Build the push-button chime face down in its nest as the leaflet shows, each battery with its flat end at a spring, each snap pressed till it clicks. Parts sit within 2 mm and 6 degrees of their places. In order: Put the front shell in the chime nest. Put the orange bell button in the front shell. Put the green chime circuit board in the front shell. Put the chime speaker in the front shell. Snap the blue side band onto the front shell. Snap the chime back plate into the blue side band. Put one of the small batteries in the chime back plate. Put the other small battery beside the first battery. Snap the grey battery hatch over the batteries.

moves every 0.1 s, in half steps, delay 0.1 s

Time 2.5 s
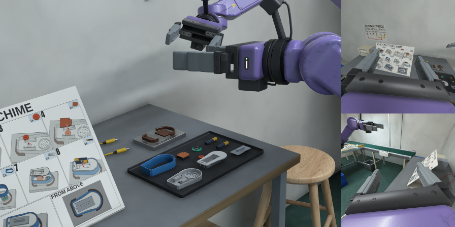C522 R508589577469507405407477529094e600558655 L508565470414508551552517584094e616603403

hold
hold
R501504497505502497482
R498510492512506492500
R498526481524514484500
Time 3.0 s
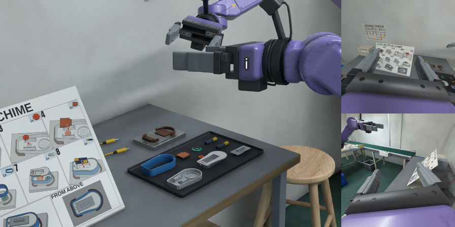C522 R508590577468508405407478529077e600557655 L508565470414508551552517584094e616603403

R496542473534522477500
R496564469542528471500
R496578469544530466500
R494596469545532463500
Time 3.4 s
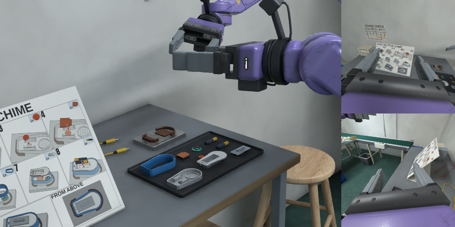C522 R507596573461528412408483536076e601548649 L508565470414508551552517584094e616603403

R493610470545534463500
R493626472544536462500
R493640472543536460500
R493654472542536458500
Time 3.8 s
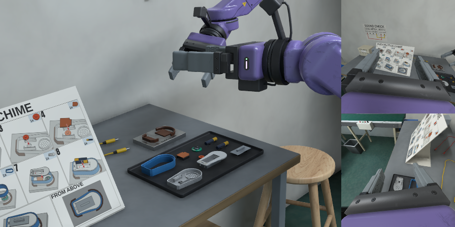C522 R506613568455555429413492549076e594538634 L508565470414508551551517584094e616603403

R493666472540536459500
R494668474537536460500
R498660477532532465500
R499630483525526473500
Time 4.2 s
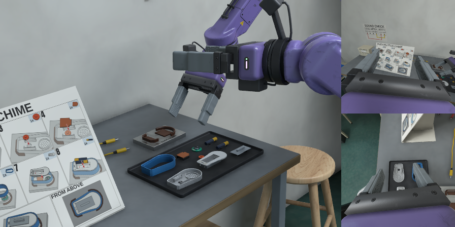C522 R505635565458575449421498561076e584536617 L508565470414508551551517584094e616603403

R498596487516518482500
R500560491508510489500
R501536497
hold
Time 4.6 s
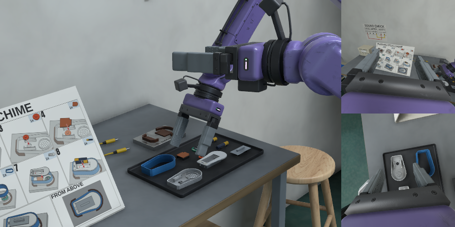C522 R505653562463585462429500570076e575541602 L508565470414508551552517584094e616603403

R500508500
hold
hold
hold
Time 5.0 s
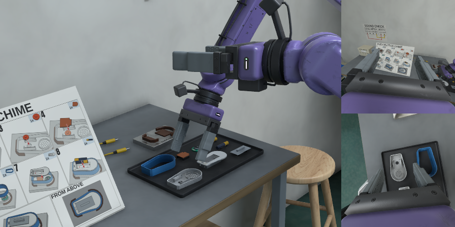C522 R505655562463585463429500571076e574542601 L508565470414508551552517584094e616603403

hold
R501524493502500499496
R501544488502500499492
R501544488
R499530494
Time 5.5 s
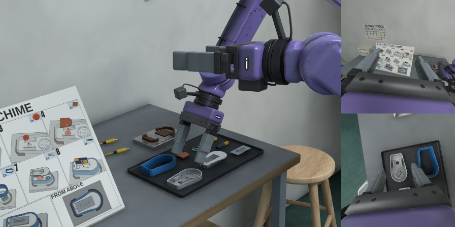C522 R505659561464586464429500571068e571546601 L508565470414508551552517584094e616603403

R499526498
R500532500
R500534500
R500530500
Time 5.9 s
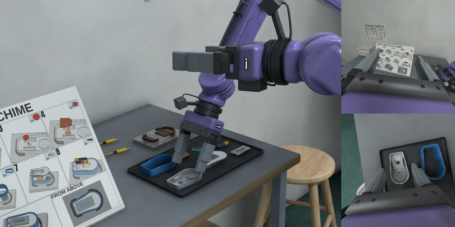C522 R505663561464586464429500571068e569549603 L508565470414508551552517584094e616603403

R500520500
R500512500
hold
hold
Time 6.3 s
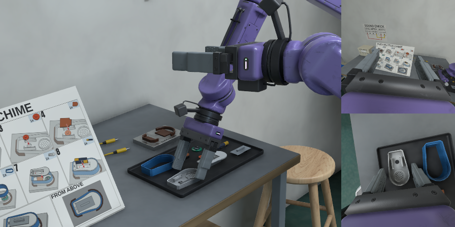C522 R505667561463586464429500571068e568552604 L508565470414508551552517584094e616603403

hold
R500502500500500500478
hold
hold
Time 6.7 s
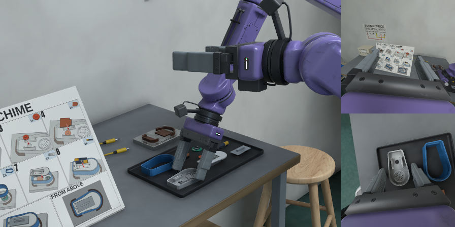C522 R505667561463586464429500571055e568552604 L508565470414508551552517584094e616603403

hold
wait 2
R500468500
R499442503
R496438515
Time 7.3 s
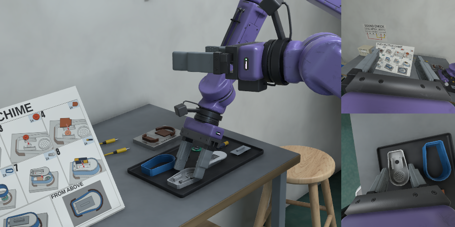C522 R505665561464586463429500571054e568551604 L508565470414508551552517584094e616603403

R492458535
R482482573
R466494611
R460500639
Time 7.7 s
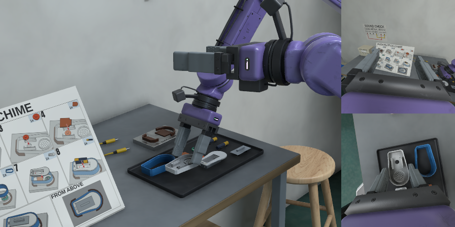C522 R502659569463586464429500571054e572546605 L508565469414508551552517584094e616603403

R458500653
R458500655
R458500655
R458500655
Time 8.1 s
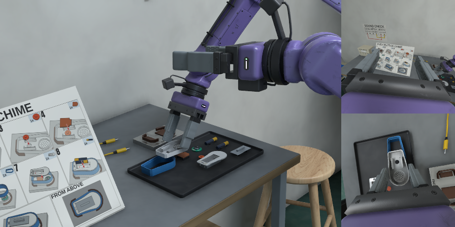C522 R495658592464586463429500570054e571549614 L508565470414508551552517584094e616603403

R458502655502498499500
R461502647
R467504631
R475506601
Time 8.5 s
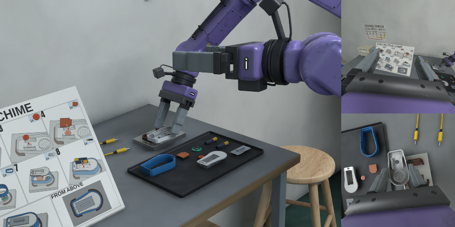C522 R489659615464586463428500570054e570556622 L508565470414508551552517584094e616603403

R482508570
R488510541
R494510520
R499510507
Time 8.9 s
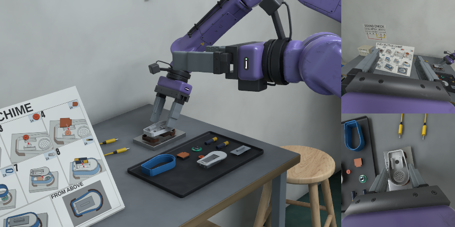C522 R487660624464586463428500570054e569561626 L508565470414508551552517584094e616603403

hold
R500502500
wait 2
R500504500
R501508502
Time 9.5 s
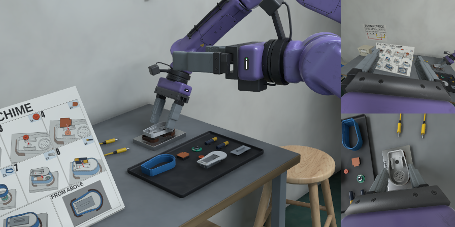C522 R487661624464586464428500570054e569561626 L508565470414508551552517584094e616603403

R501510502
R501512502
R500512500
R500512500
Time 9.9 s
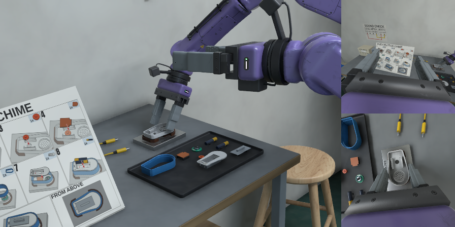C522 R487663624464586464428500570054e569562626 L508565470414508551552517584094e616603403

R500510500
hold
hold
hold
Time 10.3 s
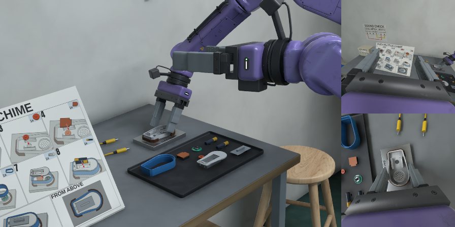C522 R487664624464586463428500570054e569563626 L508565470414508551552517584094e616603403

R500502500500500500510
R500496500
R500472500
R501448497498502501460
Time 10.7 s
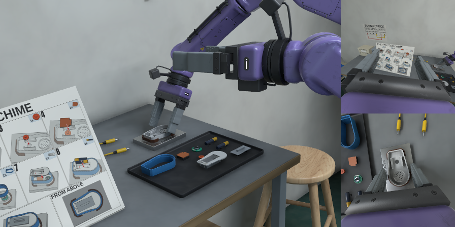C522 R487663624464586464429500570064e569563626 L508565470414508551552517584094e616603403

R505448491499510503460
R512464479497524504476
R525484459494548507500
R538494440494572510500
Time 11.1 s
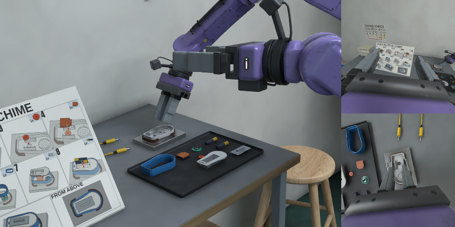C522 R488657622459585466436499577022e572555625 L508565470414508551552517584094e616603403

R550498428493586512500
R560502425494592512500
R566502424497594512500e551516589
R564500425499596512500e524534568
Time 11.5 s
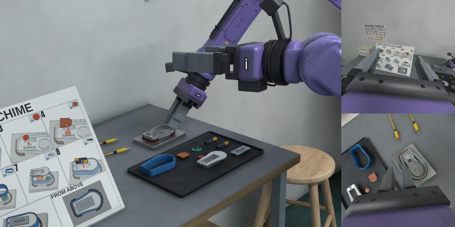C522 R496657610442580487478500598022e580549632 L508565469414508551552517584094e616603403

R561494424501598515500e488528512
R560492421504600518500
R558500422504596518500
R558508426506588517500
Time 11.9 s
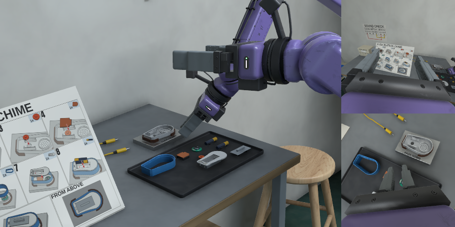C522 R505656598437575519529500596022e576553630 L508565470414508551552517584094e616603403

R549520441506572513500
R538526458506554508500
R523528474504534505500
R512524488
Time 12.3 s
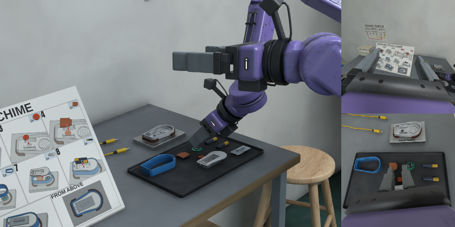C522 R511660590443571541559500581022e568556616 L508565470414508551552517584094e616603403

R506516495
hold
hold
hold
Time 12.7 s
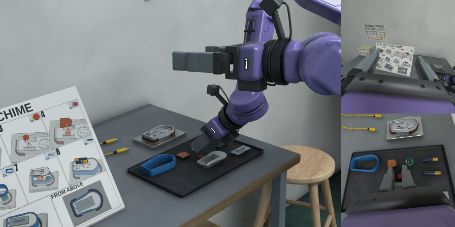C522 R512662590444571544561500579022e566558613 L508565470414508551552517584094e616603403

R500514500
R501528502
R501532502
R501528502
R500520500
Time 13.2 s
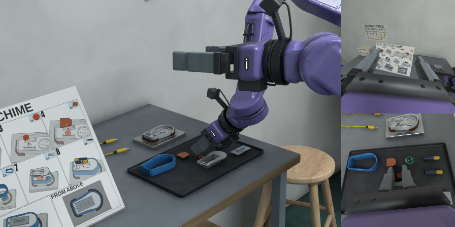C522 R512665590444571544561499579022e565561613 L508565470414508551552517584094e616603403

hold
R502506499
hold
hold
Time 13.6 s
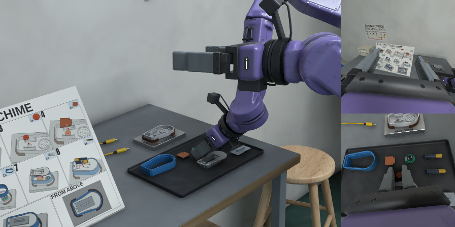C522 R512667590444571544561500579022e564562612 L508565470414508551552517584094e616603403

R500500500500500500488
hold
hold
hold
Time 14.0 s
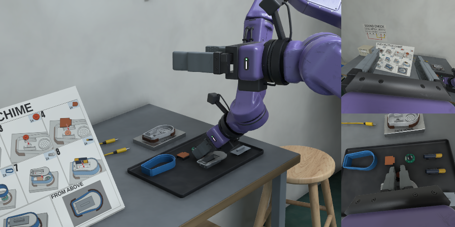C522 R512667590444571544561500579014e564562612 L508565470414508551552517584094e616603403

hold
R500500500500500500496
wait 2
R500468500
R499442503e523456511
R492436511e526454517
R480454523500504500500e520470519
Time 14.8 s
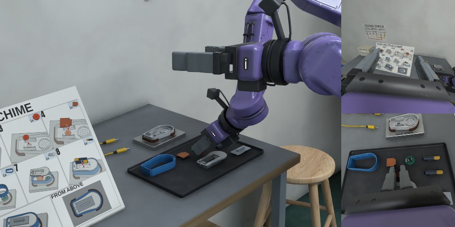C522 R512661590444571544561500579014e566557614 L508565470414508551552517584094e616603403

R455476546500506500505e512492525
R431490568500508500500e507508532
R415496587500508500500e505518538
R410498594500508500500e502524537
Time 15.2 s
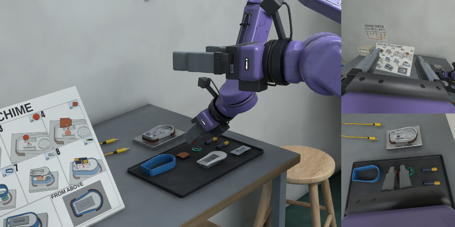C522 R503658598446571546564499577014e568557618 L508565470414508551552517584094e616603403

R407500597500510500500
R409500597500510500500
R412502590501510502500
R423504581501508502500
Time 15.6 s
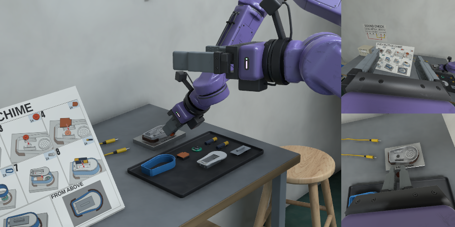C522 R489658613449571548568499573014e567562623 L508565470414508551552517584094e616603403

R440504564
R460506546
R477508526500502500500
R488510512
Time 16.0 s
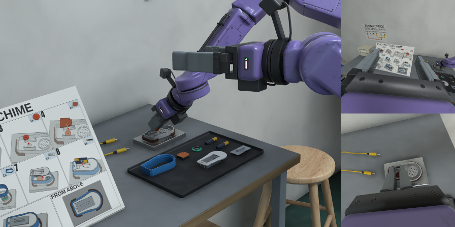C522 R481659621450571550570499572014e566567624 L508565470414508551552517584094e616603403

R495510504
hold
hold
hold
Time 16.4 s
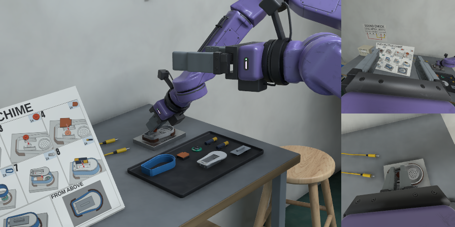C522 R481660622450571550570499571014e566568624 L508565470414508551552517584094e616603403

hold
R501504497
R500510496
R500514496
R499514498
R500514500
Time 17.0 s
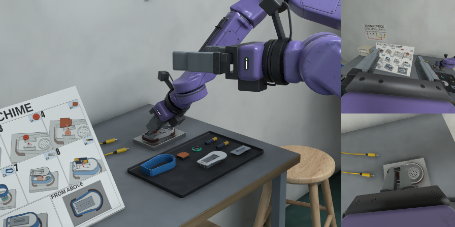C522 R481662621450571550570499571014e565569624 L508565470414508551552517584094e616603403

R500512500
R500510500
R500506500
R500504500
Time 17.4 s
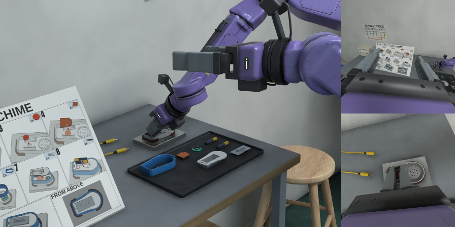C522 R481664621450571550570499571014e565570623 L508565470414508551552517584094e616603403

hold
hold
hold
R500500500500498500510
R500496500500498500506
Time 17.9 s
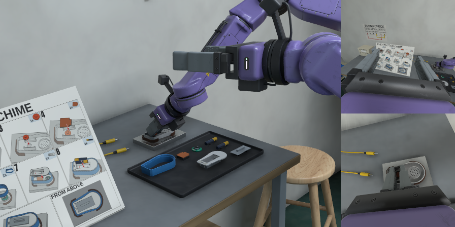C522 R480664621450571550570499571015e565570623 L508565470414508551552517584094e616603403

R500472500
R502448499500500500514
R508448489497502499500
R519468475496502495500
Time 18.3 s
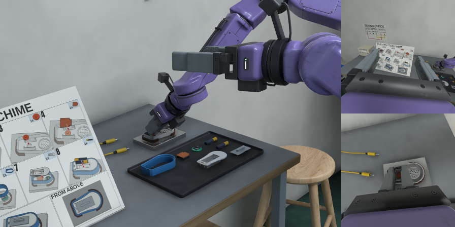C522 R481660621449571550570499572036e566567624 L508565470414508551552517584094e616603403

R537488447491500491500
R553498421487500486500
R568502401482500482500
R576506393480500481500e504476485
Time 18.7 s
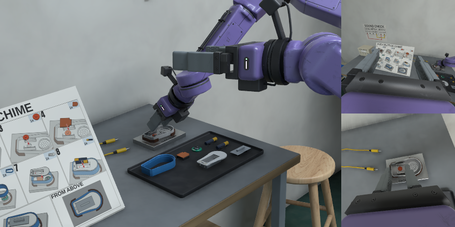C522 R485657615452574547570500572036e567564624 L508565470414508551552517584094e616603403

R573508397481500483500e500480482
R566514407483500484500e496490482
R550520428487502486500
R535524448490502489500
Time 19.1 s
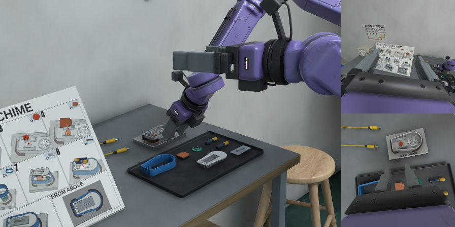C522 R497658598460583539570500572036e567561621 L508565470414508551552517584094e616603403

R521524470
R511520486
hold
R501506497
